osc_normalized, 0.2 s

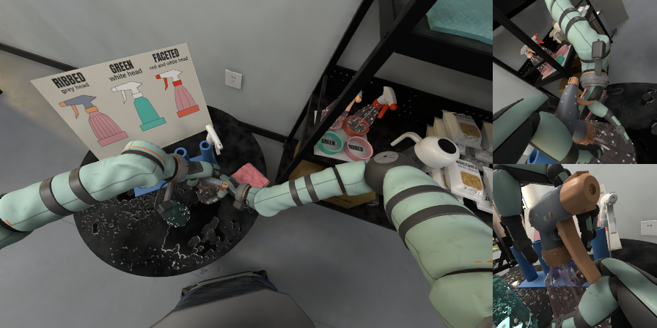R 517 23 68, -10 86 -50, 99 11 0, 59, tips 12 5 105, 18 74 105, 5 79 105. L 520 19 145, -1 -1 -100, -32 95 0, 48, tips 21 -10 104, 16 -72 105, 4 -69 105. Base. Head -12 34. Camera 334 -18 636, 41 -17 -90, -17 -98 10

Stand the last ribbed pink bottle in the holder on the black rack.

[0.000, 0.000, 0.000, 0.000, 0.000, 0.000, -0.10, 0.000, 0.000, 0.000, 0.000, 0.000, 0.000, 0.000, 0.000, 0.000, -0.001, -0.003, 0.112, 0.001, 0.007, 0.016, -0.38, -0.014, 0.002, 0.002, -0.001, 0.031, 0.002, -0.005, 0.017, 0.001, 0.000, 0.000, 0.000, 0.000, 0.000]
